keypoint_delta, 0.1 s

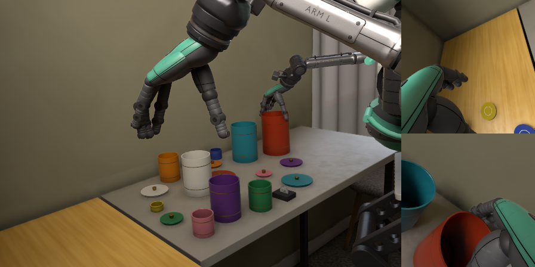R 260 324 1413, -1 100 1, -63 -1 78, 96, tips 14 -14 122, 21 107 124, 4 105 126, -12 101 122, -28 100 105. L -32 131 526, 1 100 0, 90 -1 -45, 96, tips 15 12 123, 21 -106 124, 4 -106 125, -13 -107 122, -28 -104 102. Base. Camera 477, -2 26 97, 100 8 0

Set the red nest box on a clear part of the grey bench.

R499504500497500504504501494t500513503i498493502m500493500r501497500l500500500 L499500501500500500500501500 B500500500
